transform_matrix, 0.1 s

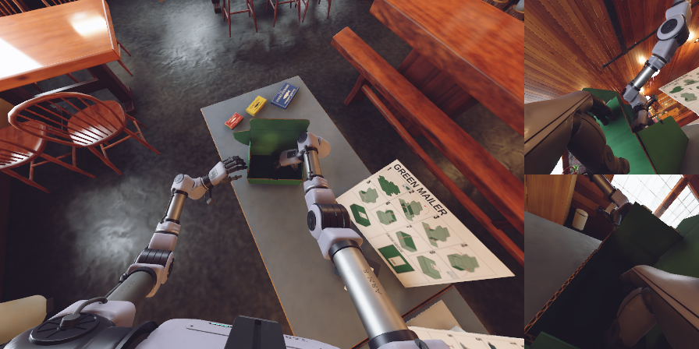R 568 -56 818, -6 1 -100, -2 100 1, 61, tips 15 9 124, 24 84 125, 5 84 125, -14 85 121, -36 85 109. L 501 141 894, 45 -79 -41, -30 29 -91, 65, tips 15 -7 124, 24 -86 125, 5 -87 125, -14 -87 122, -36 -87 109. Base. Head 8 68. Camera 216 8 1613, 37 5 -93, 14 -99 0
right matrix: -0.998 -0.017 -0.060 0.568 -0.018 1.000 0.006 -0.056 0.060 0.007 -0.998 0.818; gripper: 0.061; thumb: 0.015 0.009 0.124; index: 0.024 0.084 0.125; middle: 0.005 0.084 0.125; ring: -0.014 0.085 0.121; little: -0.036 0.085 0.109
left matrix: -0.840 -0.300 0.452 0.501 -0.532 0.293 -0.794 0.141 0.105 -0.908 -0.406 0.894; gripper: 0.065; thumb: 0.015 -0.007 0.124; index: 0.024 -0.086 0.125; middle: 0.005 -0.087 0.125; ring: -0.014 -0.087 0.122; little: -0.036 -0.087 0.109
base: 0.000 0.000 0.000
head: 0.140 1.194

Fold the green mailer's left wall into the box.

right matrix: -0.997 -0.009 -0.071 0.564 -0.008 1.000 -0.020 -0.061 0.071 -0.020 -0.997 0.809; thumb: 0.014 0.009 0.124; middle: 0.005 0.084 0.127
left matrix: -0.890 -0.275 0.363 0.503 -0.450 0.408 -0.794 0.125 0.070 -0.871 -0.487 0.896; index: 0.024 -0.085 0.125; ring: -0.015 -0.087 0.122; little: -0.037 -0.087 0.109
head: 0.137 1.194
